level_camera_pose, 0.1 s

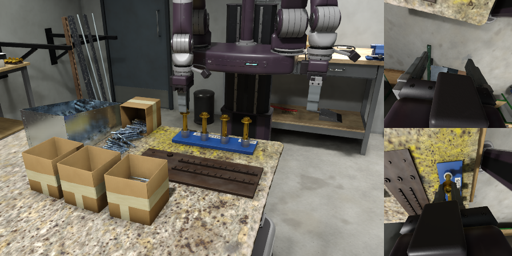R -35 379 1072, 0 100 0, 29 0 96, 18. L 346 294 874, 0 100 0, 37 0 93, 94. Base. Camera 509, -1 39 92, 100 2 0
R491595518500600500529500596018 L587573468500600500537500593094 B500500500

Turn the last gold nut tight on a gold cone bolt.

R492595518500600499569501572010 L587574468
